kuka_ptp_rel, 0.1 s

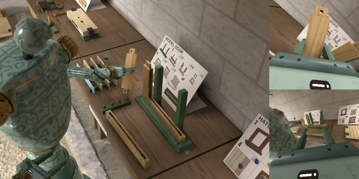R joints 13 63 17 110 -67 92 -82, 387 -295 421, 16 97 -16, 99 -17 -1, 54. L joints -37 16 20 143 -21 -86 120, 239 529 199, 38 90 -23, 88 -27 38, 56. Torso joints 368. Base. Camera 928 -803 1323, -33 68 -65, 90 44 0

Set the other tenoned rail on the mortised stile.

R: PTP_REL {A1 0.09, A2 0.06, A3 0.07, A4 0.04, A5 0.06, A6 -0.01, A7 0.12}
L: PTP_REL {A1 2.72, A2 1.53, A3 -5.82, A4 -2.64, A5 -8.48, A6 -0.68, A7 -0.25}
L: GRIP(45.5)
SET_torso({t1 -0.9})
